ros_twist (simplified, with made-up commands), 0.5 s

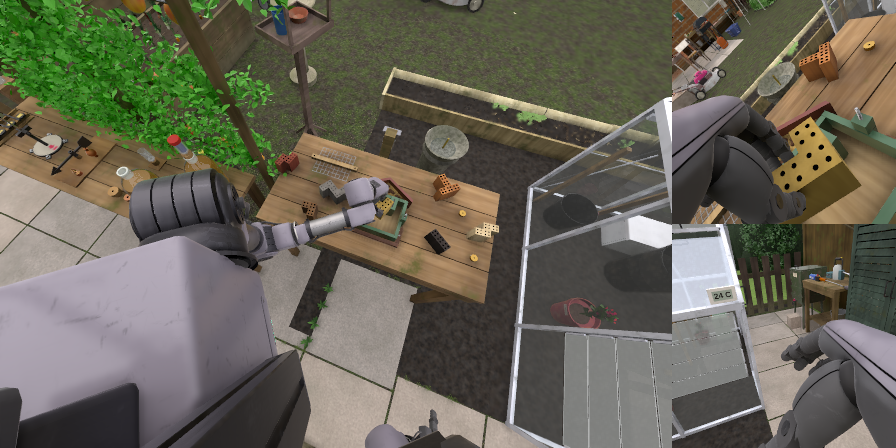R 355 -331 221, 68 5 -74, 22 -97 14, 96, tips 15 -12 123, 26 105 124, 5 106 125, -16 106 122, -40 102 103. L 443 373 191, 2 0 -100, -88 -48 -2, 25, tips 15 -25 124, 22 -65 125, 5 -65 125, -12 -43 56, -28 -40 51. Base. Head 72 69. Camera 178 53 954, 11 34 -93, 95 -32 0

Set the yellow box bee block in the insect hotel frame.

right_twist: {linear: {x: 0.000, y: 0.000, z: 0.000}, angular: {x: 0.00, y: 0.00, z: 0.00}}
right_gripper: {position: 0.096}
right_thumb: {thumb_x: 0.000, thumb_y: 0.000, thumb_z: 0.000}
right_index: {index_x: 0.000, index_y: 0.000, index_z: 0.000}
right_middle: {middle_x: 0.000, middle_y: 0.000, middle_z: 0.000}
right_ring: {ring_x: 0.000, ring_y: 0.000, ring_z: 0.000}
right_little: {little_x: 0.000, little_y: 0.000, little_z: 0.000}
left_twist: {linear: {x: 0.060, y: -0.102, z: -0.014}, angular: {x: -0.02, y: -0.01, z: 0.61}}
left_gripper: {position: 0.011}
left_thumb: {thumb_x: 0.000, thumb_y: 0.000, thumb_z: 0.000}
left_index: {index_x: 0.000, index_y: 0.000, index_z: 0.000}
left_middle: {middle_x: 0.000, middle_y: 0.004, middle_z: -0.004}
left_ring: {ring_x: 0.000, ring_y: 0.000, ring_z: 0.000}
left_little: {little_x: 0.000, little_y: 0.000, little_z: 0.000}
cmd_vel: {linear: {x: 0.000, y: 0.000}, angular: {z: 0.000}}
head: {pan: 0.00, tilt: 0.00}
